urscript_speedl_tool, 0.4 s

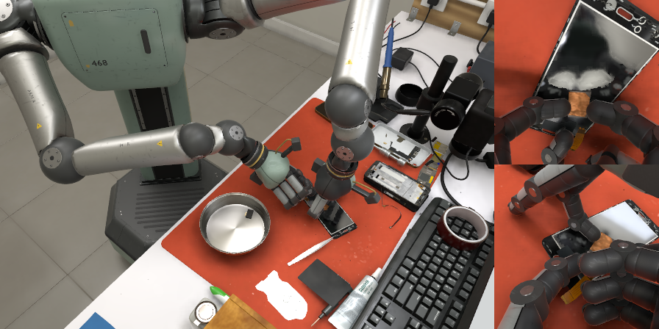R 146 721 523, 79 59 -17, -5 -21 -98, 0, tips 0 0 145, 23 11 108, 0 12 108, -23 11 108. L 175 734 491, -7 100 6, -62 1 -78, 12, tips 0 18 129, 23 -98 133, 0 -12 131, -23 -97 134. Camera 738, 0 77 64, 100 0 0

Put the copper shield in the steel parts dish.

speedl(in_tool([0.000, 0.000, 0.000, 0.00, 0.00, 0.00]), a=5) # right
rq_move(255) # right
set_thumb([0.000, 0.000, 0.000]) # right
set_index([0.000, 0.000, 0.000]) # right
set_middle([0.000, 0.000, 0.000]) # right
set_ring([0.000, 0.000, 0.000]) # right
speedl(in_tool([0.000, 0.000, -0.010, 0.00, 0.00, 0.00]), a=5) # left
rq_move(255) # left
set_thumb([0.000, 0.000, 0.000]) # left
set_index([0.000, 0.010, 0.008]) # left
set_middle([0.000, 0.000, 0.000]) # left
set_ring([0.000, 0.006, 0.003]) # left
